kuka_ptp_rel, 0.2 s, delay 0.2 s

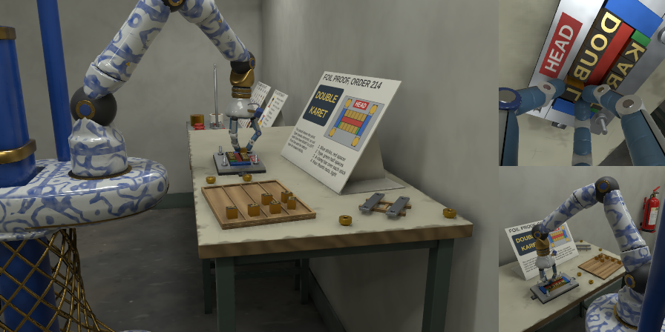R joints 12 32 44 108 -26 55 -134, 445 161 51, -7 -2 -100, -100 3 7, 14, tips 0 -29 146, 8 4 147, -6 4 147. Torso joints 507. Base. Camera 291 -1189 359, 13 96 -26, 99 -14 -2

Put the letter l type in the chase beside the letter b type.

PTP_REL {A1 -0.13, A2 0.32, A3 -0.25, A4 0.21, A5 -0.33, A6 -0.48, A7 0.19}
GRIP(0.4)
